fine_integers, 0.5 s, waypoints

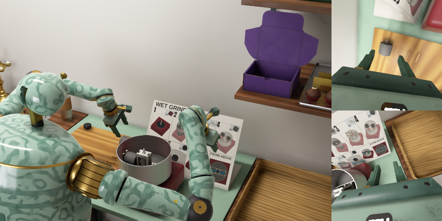R 529 -383 289, 57 -1 -82, -3 -100 0, 36. L 628 126 142, 39 -4 -92, -92 -14 -38, 65. Base. Camera -576 -970 1133, 71 50 -49, 57 -82 -2
52900,-38330,28926,29945,-437,9368,3599,62841,12634,14185,-21599,18984,-4770,6454,0,0,0

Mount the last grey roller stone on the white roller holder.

52896,-38347,28922,29943,-439,9366,3599,64430,14478,9403,-21560,18955,-4807,6454,5,-5,0
